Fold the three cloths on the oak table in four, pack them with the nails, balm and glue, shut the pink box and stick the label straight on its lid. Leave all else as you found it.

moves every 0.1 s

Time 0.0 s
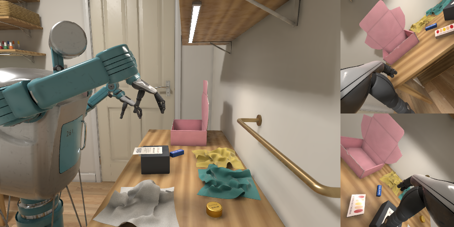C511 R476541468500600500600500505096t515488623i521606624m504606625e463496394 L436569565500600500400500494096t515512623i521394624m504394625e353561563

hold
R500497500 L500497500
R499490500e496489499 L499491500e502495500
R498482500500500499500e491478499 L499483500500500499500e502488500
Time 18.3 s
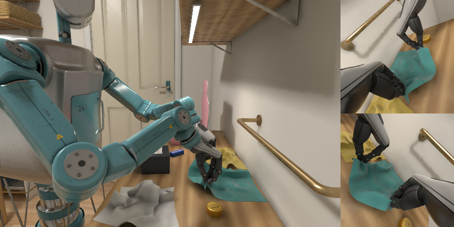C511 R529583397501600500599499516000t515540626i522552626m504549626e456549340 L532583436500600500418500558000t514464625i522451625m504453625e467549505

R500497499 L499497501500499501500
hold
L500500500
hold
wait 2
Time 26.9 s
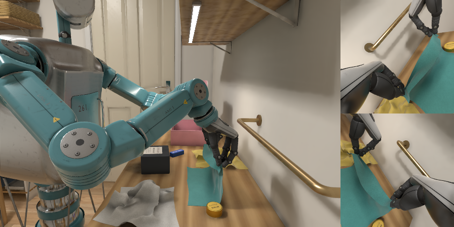C511 R536564386500600500597500526000t515540625i522552626m504549626e462538333 L539567436500600500407500537000t514464625i522451625m504453625e476538503

R514515499 L515515499
R514515499 L515515499
R514515499 L514515499
R513513500 L513513499
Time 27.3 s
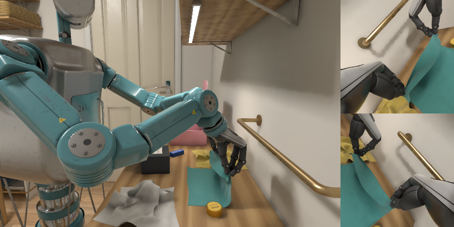C511 R542570386500600500597500526000t515540625i522552626m504549626e463539336 L545574436499600500407499537000t514464625i522452625m504453625e477539499

R511511499 L511511500
R509509499 L508509500
R506506500 L506506500
R503503500 L503503500
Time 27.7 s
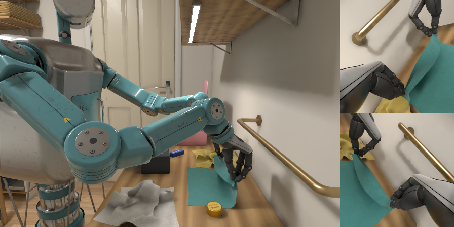C511 R547575385500600500597500526000t515540625i522552626m504549626e464539339 L549578435500600500407500537000t514464625i522452625m504453625e477539497

hold
hold
hold
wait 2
R496500500499501501500 L497500500500500501500
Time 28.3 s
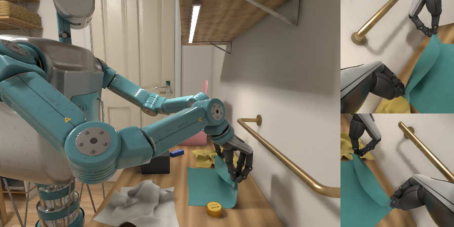C511 R547575385500600500597500525000t515540625i522552626m504549626e464539339 L550579435500600500407500537000t514464625i522452625m504453625e477539497

R492500500499501503500 L494500500501500502500
R488500501499500504500 L490500501502500504500
R485501501499500505500 L488500501502500505500
R483502502498500506500 L486501501502500506500
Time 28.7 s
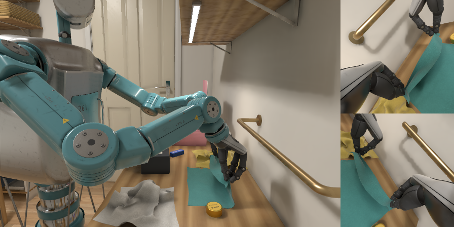C511 R542575386495600499597505525000t515540625i522552626m504549626e463539338 L546579436495600502407495537000t514464625i522452625m504453625e477539497

R483502502498500507500 L486501501503500507500
R484503502499500507500 L486503501503500507500
R484505501499500507500 L486504500502500506500
R484507501498500507500 L486506500502500506500
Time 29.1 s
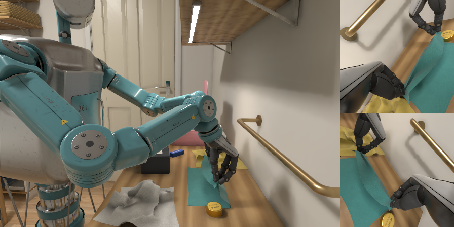C511 R534577386484599496596516524000t515540625i522552626m504549626e463540338 L539580436485599506408484537000t514464625i522452625m504453625e477539497

R485508501498500507500 L487506501503500506500
R486510502498500506500 L487507500503500507500
R486511501499500506500e499501499 L488507500503500507500
R486511501499499506500 L489508501502500506500
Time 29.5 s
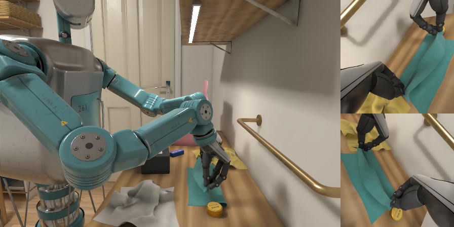C511 R527581387475597494594526524000t515540625i522553626m504549626e462541338 L533583436476597510410474536000t514464625i522451625m504453625e477540496

R488511501498499506500 L490508500502500505500
R489512501498500506500 L491508500502500505500
R491511501499500505500 L493507500502500504500
R494508500500500503500 L495506501501500503500
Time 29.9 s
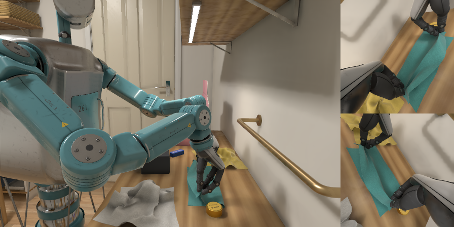C511 R523585387469595492592532524000t515540625i522553626m504549626e461542338 L530586437470595512412468535000t514464625i522451625m504453625e476541495

R496506500500500502500 L496504501501500502500
hold
hold
R500500500
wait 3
R501496500 L501497500
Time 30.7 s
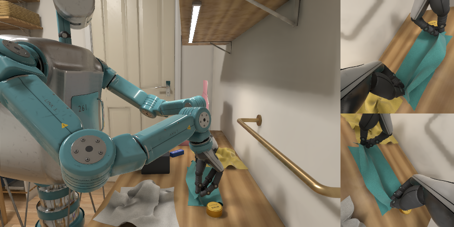C511 R522587387467594492591534524000t515540625i522553626m504549626e461542338 L529587437468594513413466535000t514464625i522451625m504453625e476541495

R503492500500500499500 L502494500
R506487500500500498500 L503490500499500499500
R507484499500500498500 L504487500499500498500
R508482499500500498500 L505486500499500497500e504493504
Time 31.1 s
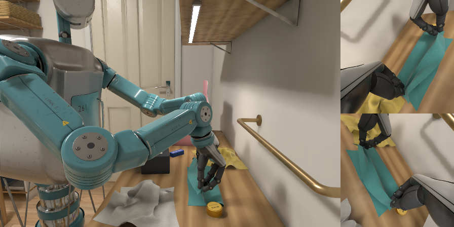C511 R524583387469595492592532524000t515540625i522553626m504549626e462541338 L530584437470594512412467535000t514464625i522451625m504453625e477540495

R509483499501500497500 L506487500499500497500
R511484499501500497500 L508487499499500497500
R513485499501500497500 L509488499499500497500
R514486499501500497500 L511490499498500497500
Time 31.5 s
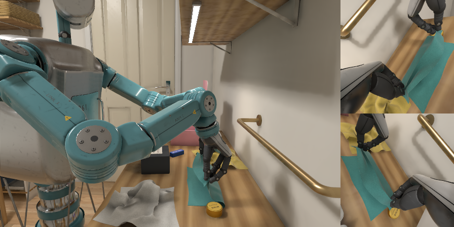C511 R529575387473596493593528524000t515540625i522553626m504549626e465538339 L533578436474596511411472535000t514464625i522452625m504453625e478537496

R515488499501500496500 L512492500498500497500
R517491498501500496500 L513493499499500496500
R518494498501500496500 L515496499499500496500
R519497499 L517499499499500497500
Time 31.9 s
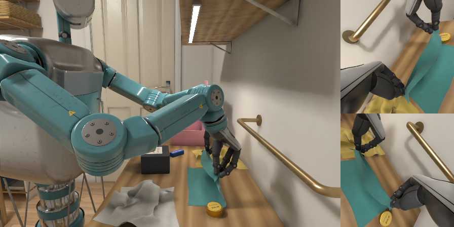C511 R536571386478597495594523525000t515540625i522553626m504549626e467535340 L539575436479597509409477536000t514464625i522452625m504453625e480535495

R518502499500500498500 L518502500
R518505499 L518505499
R516508499 L516507498
R509511499500500501500 L509510499500500501500
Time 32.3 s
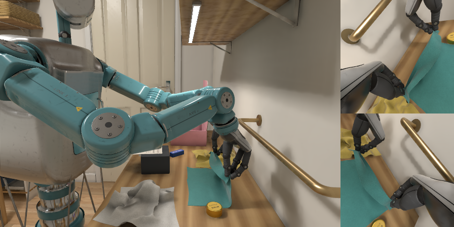C511 R543573386479598495595521525000t515540625i522553626m504549626e470533344 L546577436480598508409478536000t514464625i522452625m504453625e481533490

R500513500499500502500 L500512500501500502500
R491513501499500503500 L493512501501500503500
R486513501499500504500 L489510501501500503500
R484512500499500504500 L488509501501500503500
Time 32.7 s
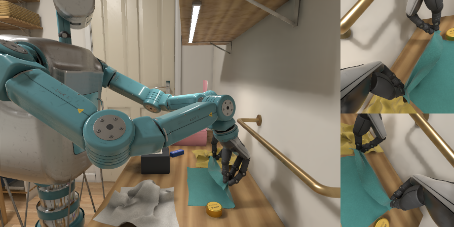C511 R541578386475597494593526524000t515540625i522553626m504549626e469535345 L544581436476597509410474536000t514464625i522452625m504453625e481534489

R484512501499500503500 L488508501502500503500
R485512501499500503500 L488509501502500504500
R486513501499500504500 L488510501502500504500
R486513501499500504500 L489511500501500504500
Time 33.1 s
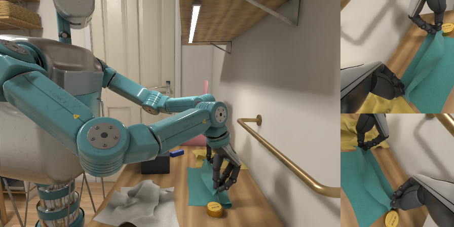C511 R534583386471595492592530524000t515540625i522553626m504549626e467538344 L539585436471595512412469535000t514464625i522452625m504453625e479536490

R486514501499500504500 L490510500501500504500
R488512501499500504500 L491509501501500504500
R490511501499500504500 L492508501501500503500
R492508501 L494507501501500502500
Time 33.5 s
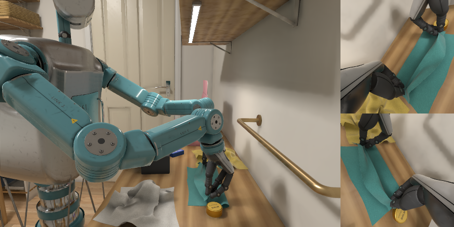C511 R529589387465593491590536523000t515540625i522553626m504549626e465541344 L535589436466593513413464535000t514464625i522451625m504453625e478538489

R494506500500500502500 L496504500501500501500
L498502500
hold
hold
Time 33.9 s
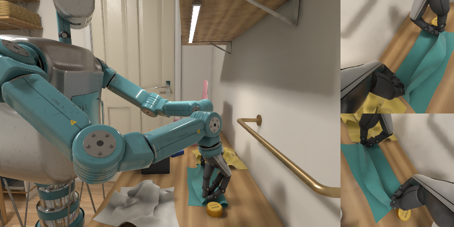C511 R527590387464593491590538523000t515540625i522553626m504549626e464541344 L534590436466593514414463534000t514464625i522451625m504453625e478539489

hold
R498501500500500497500 L499501500499500498500
R496503500501500495500e493503490 L497502500498500496500
R494504500502500492500 L494503501497500493500
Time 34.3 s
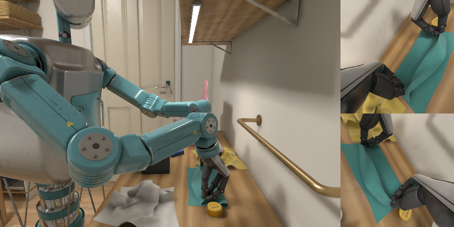C511 R527591387467594491591534524000t515540625i522553626m504549626e463542342 L534591436468594512413466535000t514464625i522452625m504453625e477540491

R494504500503500490500 L493504501497500491500
R494504500503500490500 L494505501496500490500
R495503499503500489500 L495503501495500489500e489510520
R496502499503500489500 L495502501495500489500
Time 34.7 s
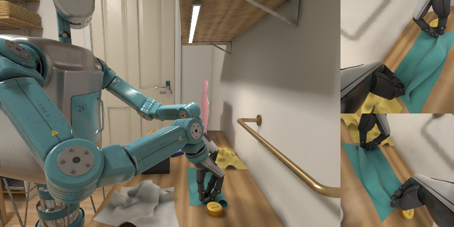C511 R525592387481598495595519525000t515540625i522553626m504549626e456546335 L532592436482598507409481536000t514464625i522452625m504453625e472545499

R496502500503500489500 L496502501496500490500
R497502500502500490500 L497503501497500491500
R497502499502500492500 L498502501497500492500
R498501500502500494500 L499501500497500494500
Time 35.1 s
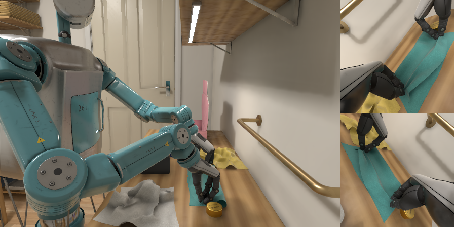C511 R524593387496600499597504525000t515540625i522552626m504549626e450549331 L531593437496600502407496537000t514464625i522452625m504453625e468548504

R499501500501500496500 L499501500498500496500
hold
R500501500500500499500
hold
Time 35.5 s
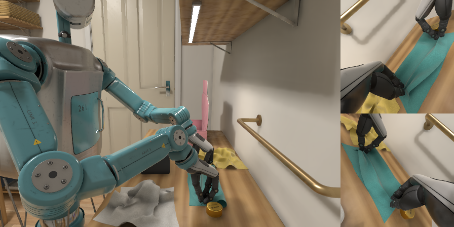C511 R524593387500600500597500525000t515540625i522552626m504549626e448550330 L531593437500600500407500537000t514464625i522452625m504453625e466549506

hold
R499501500m500495497 L499501500m501503499
R497501499t501506497i499498498m500501498 L497501501t501492497i499501499m500497500
R496501499t500494499i499509500m500512500 L496501502t501503499i500486502m500486501
R496501499t500485499i499516500m500516500 L497501502t501511499i500480501m500481500
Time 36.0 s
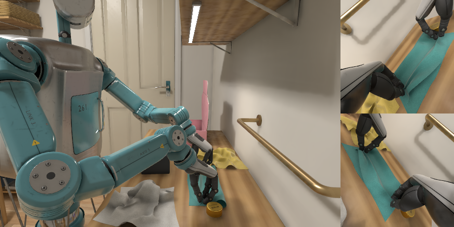C511 R523593387500600500597500525000t515540624i521555626m504553625e447550330 L530593437500600500407500537000t514464625i521450625m504448625e466550506

R497500499t500483500i500516500m500515500 L497500502t501513500i500479501m500486500
R497500499i500509499m500510499 L497500502t500509500i500482499m500490500
R497500499t500495500 L497500501i500490497
R497500499t500499500 L497500501i500495497
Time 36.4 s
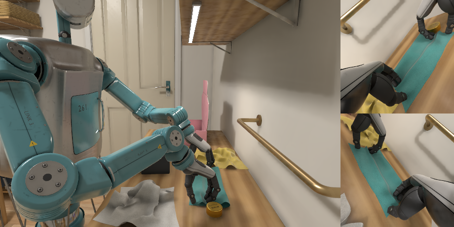C511 R522593386500600500597500525030t515524624i521569625m504568625e446550329 L528593438500600500407499537030t515475624i521428626m504432625e465550507

R497499499 L497500501i500501499
R497500499 L497500501i500503501
L498500501
R499500500 Li500503501
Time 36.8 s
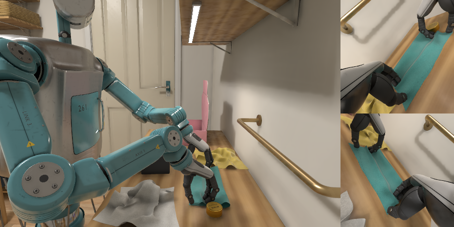C511 R521593386500600500597500525030t515524624i521569625m504569625e445550328 L527593438500600500407499537031t515476624i521429625m504431625e464550508

hold
hold
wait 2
R500495500500498500500t500497500i500502500m500503500 L500496500500502500500t500502500i500497500m500497500
R500490500500497500500 L500491500500504499500
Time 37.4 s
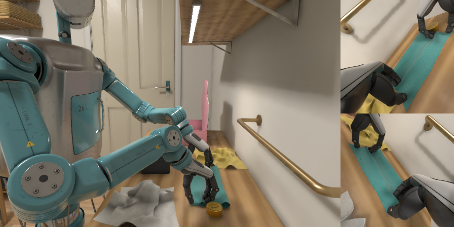C511 R520593386500600500597500525030t515524624i521569625m504569625e445550328 L527593438499600500407499537030t515476624i521431626m504431625e464550508

R500486500500493500500t500498500 L500487500500507499500t500502500
R501484500500490500500 L500485500500510500500
R504486501500486499500 L500487499500513499500
R506490502499484499500 L498491498501516499500
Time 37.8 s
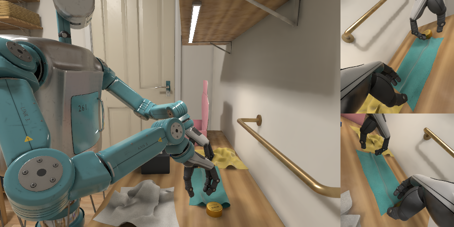C511 R521586386501600500592499539035t515522624i521571625m504572625e447546325 L527587438501600500413501550035t515478624i521428626m504428625e466547511

R509493503499483499500 L497493498501517499500
R512493504499483498500 L497493497501517499500
R514494505499483498500 L496494495501517498500
R515495506499483499500 L495495495501517498500
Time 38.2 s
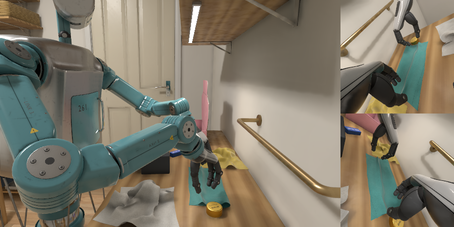C511 R525584387503600498581498558035t515522624i521571625m504572625e452542325 L526584437503600501427501568035t515478624i521428626m504428625e468544514

R516495507499483499500 L495496494501517499500
R517496508499482498500 L495496493500517499500
R517497508499482498500 L495497492500518499500
R516497509499483498500 L495497492501518499500
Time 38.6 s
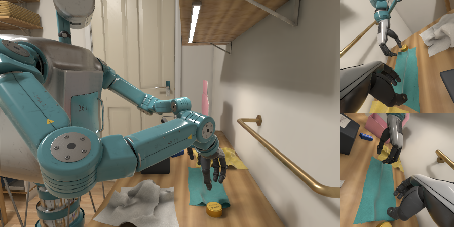C511 R533582391506600498561498579035t515522624i521571625m504572625e459538330 L524583434506600501449502586035t515478624i521428626m504428625e470541514

R514497510499483498500 L495498492501517499500
R512499511499483498500 L495499491501517498500
R510501513499483498500 L496500488500517498500
R508502516500483498500 L497501485500516498500
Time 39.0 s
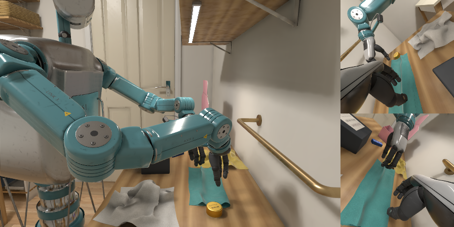C511 R538582396509600498540498592035t515522624i521571625m504572625e465536338 L522582429509600501472502596035t515478624i521428626m504428625e472539512

R507503518500485498500 L497503483500515498500
R506505520500487498500 L497505481500514498500
R506506520500488498500 L497506479499512498500
R505507520500489498500 L498506479499511498500
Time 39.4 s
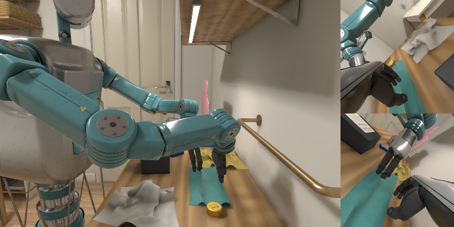C511 R541583404512599501520497598035t515522624i521571625m504572625e470534348 L521584421512599498492503600035t515478624i521428626m504428625e475539505

R504507519500490498500 L498505481500509499500
R503506516500492498500 L498505484500508499500
R502504512500494499500 L498504488500506499500
R501503509500496499500 L499503492500504499500
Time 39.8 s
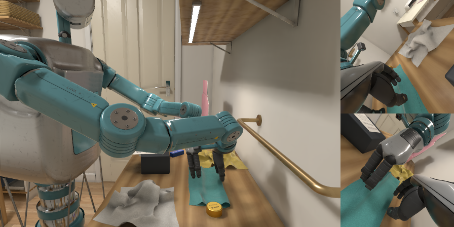C511 R542586411514599503508496600035t515522624i521571625m504572625e473532357 L520586414513599496505503600035t515478624i521428626m504428625e476539498

L500502496
hold
hold
hold
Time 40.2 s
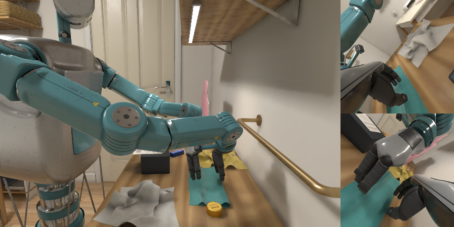C511 R543586412514599503506496600035t515522624i521571625m504572625e473532358 L520586413514599496506503600035t515478624i521428626m504428625e477539497

R499502500 L499502500
R498505500 L499504500
R498507500 L499507500
R498509500 L499509500e500501501
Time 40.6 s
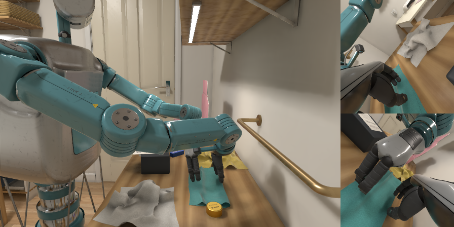C511 R542588412514599503506496600035t515522624i521571625m504572625e473533358 L520589413514599496506503600035t515478624i521428626m504428625e476540497

R498510501 L499510500
R499511500 L500510500
R500509500 L500509500
R500508500 L500508500
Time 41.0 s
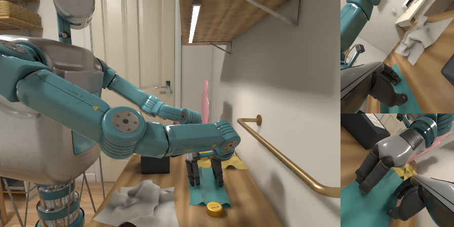C511 R542593412514599503506496600035t515522624i521571625m504572625e472535359 L519593413514599496506503600035t515478624i521428626m504428625e476541497

R500506501 L500506500
R500504500 L500504500
hold
hold
Rt501503500i500498500m500498500 Lt501496500i500503500m500503500
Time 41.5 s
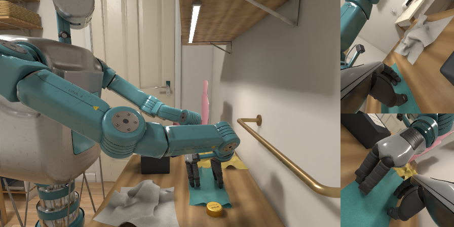C511 R541593412514599503506496600035t514522624i521571625m504572625e472535360 L520593413514599496506503600035t515478624i521428625m504428625e475541497

Rt501506500i500496500m500496500 Lt500494500i500505500m500505500
R500503500 Li500505500m500505500
Rt501505500i500496500m500496500 Lt501495500i500506500m500506500
Rt501505500i500496500m500496500 L500504501t501495500i500506500m500506500
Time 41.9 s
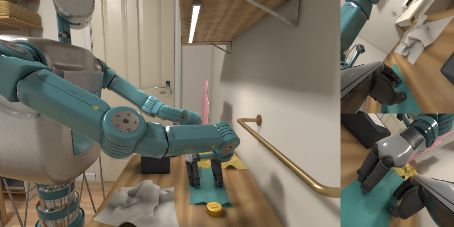C511 R542593412515599503506497600027t514526624i521567625m504568625e472535360 L520593413514599496506503600025t514474624i521433626m504434626e476541496

Rt501505500i500496500m500496500 Lt501495500i500506500m500506500
Rt501505500i500496500m500496500 Lt501495500i500506500m500506500
Rt501505500i500496500m500496500 Lt500495500i500507500m500506500
Rt501505500i500496500m500496500 Lt500495500i500507500m500506500
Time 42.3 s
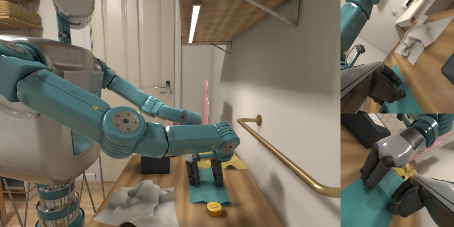C511 R542593412515599503506497600016t514531625i521562625m504562625e472535360 L520593413514599495506504600011t515467625i521441626m504443626e475541496

Rt501505500i500496500m500496500 Lt500495500i500507500m500506500
Rt501506499i500496500m500496500 Lt500495499i500508499m500506499
Rt501506500i500495500m500496500 Lt500494500i500508499m500506500
Rt500505500i500495500m500496500 Li500507499m500506500
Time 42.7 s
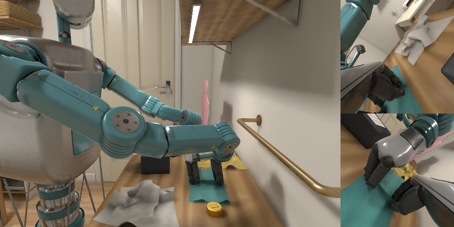C511 R542593412515599503506496600008t515536624i521559626m504558625e472535360 L520593413514599495506504600001t515464625i521447626m504448626e475542496

Rt500505500i500494500m500495500 Lt500494499i500502499
Rt500506499i500493499m500495500 Lt501493498i500506498m501504498
Rt500505500i500493499m500495500 Lt501487496i499509497m501505497
Rt501506500i500492499m500495500 Lt501485495i499509496m501505497
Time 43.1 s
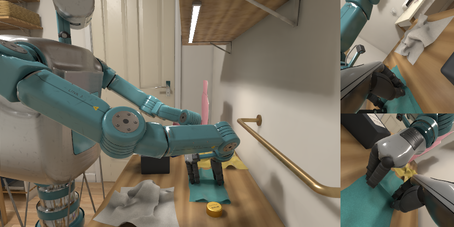C511 R541593413515599503506496600000t514539625i522554626m504553626e472535360 L520593413514599495506504600000t515465625i522450626m504450626e475541497

Rt501502499m500494499
Rt501506498i499495498m501497499
Rt501512496i499493497m501496498
Rt502517495i499492497m501496498
hold
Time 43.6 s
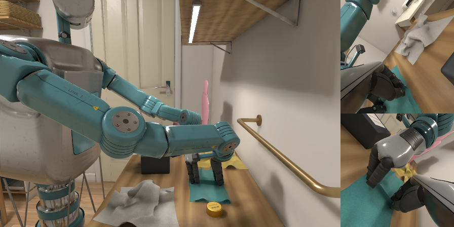C511 R541593413515599503506496600000t515537626i522550625m504551626e472535360 L520593413514599495506504600000t515465625i521451625m504450626e475541496

hold
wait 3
R500501498 L499502502
R500499498 L499499502
R500495499 L500495501
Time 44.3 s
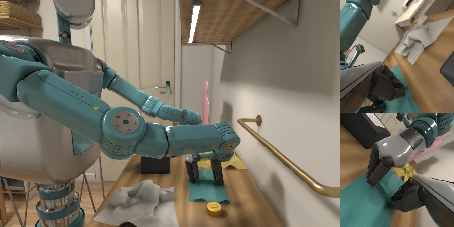C511 R541593412514599503506496600000t515537626i522550625m504551626e472535359 L519593413514599496506503600000t514465625i521452625m504450626e476541497

R500490500 L500491501
R500488500 L500488500
R501489500 L500488500
R501489500e503493496 L500489500
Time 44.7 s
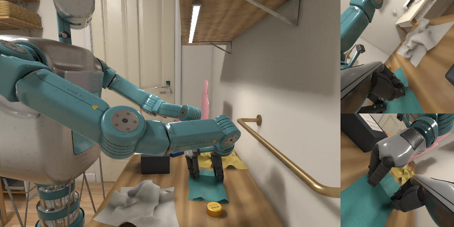C511 R541589412514599503506496600000t515538626i522550625m504550626e472534357 L520588413514599496506503600000t514466625i521452625m504450626e476540498

R500488500 L500489501
R500490500 L499490500
R500492500 L499492500
R501493500 L500494500
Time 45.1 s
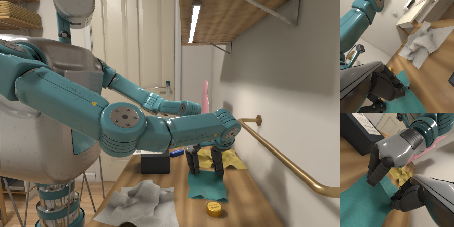C511 R541584412514599503506496600000t515538626i522550625m504550626e473532356 L519584413514599496506503600000t514466625i521452625m504450626e477538498

R501495500 L500495500
R500498500
hold
hold
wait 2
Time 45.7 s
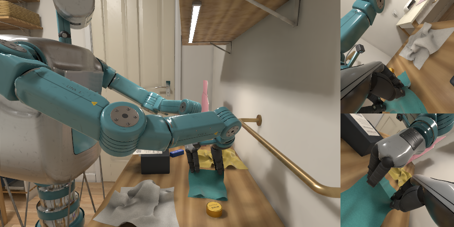C511 R541583412514599503506496600000t515538626i522550626m504550626e473532355 L519583413514599496506503600000t514466625i521452625m504450626e477538498

R500497500 L500497501
R500492501 L500493501
R501487502 L500487502
R501485502 L500484503
